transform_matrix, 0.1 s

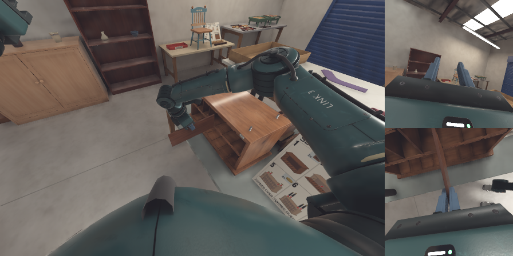R 512 -87 213, 12 -42 -90, -96 -29 0, 5. L 521 260 667, 89 -9 46, -10 -100 0, 42. Base. Head -11 47. Camera 107 -15 648, 67 -13 -73, -18 -98 0
right matrix: 0.261 -0.957 0.124 0.512 -0.862 -0.289 -0.416 -0.087 0.434 0.002 -0.901 0.213; gripper: 0.005
left matrix: -0.453 -0.096 0.886 0.521 0.041 -0.995 -0.087 0.260 0.890 -0.003 0.455 0.667; gripper: 0.042
base: 0.000 0.000 0.000
head: -0.185 0.824

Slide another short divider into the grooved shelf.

right matrix: 0.261 -0.957 0.124 0.512 -0.862 -0.289 -0.416 -0.089 0.434 0.002 -0.901 0.214; gripper: 0.000
